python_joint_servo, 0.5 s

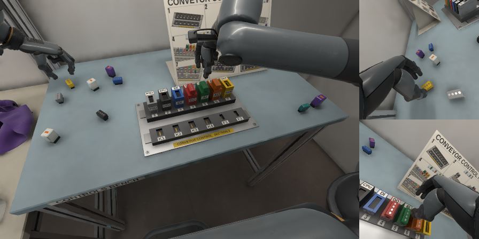R joints 63 81 -51 132 64 -78 69, 547 -181 1010, 1 0 -100, 100 -1 1, 38, tips 17 19 123, 26 74 124, 6 74 125, -13 41 67. L joints 75 55 -55 51 111 -76 -54, 712 309 949, -1 1 -100, -46 89 1, 38, tips 17 -19 124, 26 -74 124, 6 -74 125, -13 -40 67. Torso joints 569. Base. Camera 124 -16 1317, 60 -12 -79, -20 -98 0
right.servo_j([1.098, 1.410, -0.889, 2.304, 1.109, -1.368, 1.212])
right.gripper.move(0.038)
right.move_thumb(0.017, 0.019, 0.123)
right.move_index(0.026, 0.074, 0.124)
right.move_middle(0.006, 0.074, 0.125)
right.move_ring(-0.013, 0.041, 0.067)
left.servo_j([1.303, 0.960, -0.963, 0.887, 1.934, -1.335, -0.944])
left.gripper.move(0.038)
left.move_thumb(0.017, -0.019, 0.124)
left.move_index(0.026, -0.074, 0.124)
left.move_middle(0.006, -0.074, 0.125)
left.move_ring(-0.013, -0.040, 0.067)
torso.move(0.569)
base.move(0.000, 0.000, 0.000)

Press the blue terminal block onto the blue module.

right.servo_j([1.294, 0.918, -1.098, 1.969, 0.926, -1.477, 1.317])
right.move_ring(-0.013, 0.040, 0.067)
left.servo_j([1.304, 0.956, -0.963, 0.881, 1.933, -1.336, -0.946])
left.move_thumb(0.017, -0.019, 0.123)
left.move_middle(0.006, -0.074, 0.124)
torso.move(0.568)
